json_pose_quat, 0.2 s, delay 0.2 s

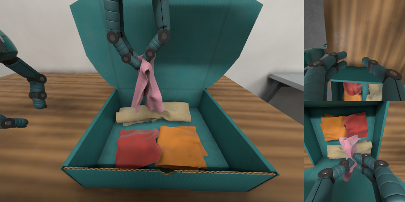R 398 21 1010, 14 1 -99, 0 100 1, 0, tips 0 -8 145, 12 6 146, -12 5 147. L 342 236 930, -1 0 -100, 100 0 -1, 33, tips 0 26 145, 12 -24 147, -12 -24 146. Base. Head 0 35. Camera 196 0 1054, 82 0 -57, 0 -100 0
{"right": {"position": [0.398, 0.021, 1.010], "rotation": [0.073, 0.002, 0.997, 0.004], "gripper": 0.000, "thumb": [0.000, -0.008, 0.145], "index": [0.012, 0.006, 0.146], "middle": [-0.012, 0.005, 0.147]}, "left": {"position": [0.342, 0.236, 0.930], "rotation": [0.004, -0.707, -0.707, 0.001], "gripper": 0.033, "thumb": [0.000, 0.026, 0.145], "index": [0.012, -0.024, 0.147], "middle": [-0.012, -0.024, 0.146]}, "base": [0.000, 0.000, 0.000], "head": [-0.002, 0.611]}

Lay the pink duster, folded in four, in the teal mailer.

{"right": {"thumb": [0.000, 0.016, 0.131], "index": [0.012, -0.014, 0.136], "middle": [-0.012, -0.014, 0.137]}, "left": {"gripper": 0.032, "thumb": [0.000, 0.025, 0.145], "index": [0.012, -0.024, 0.146]}, "base": [0.000, -0.020, 0.001]}
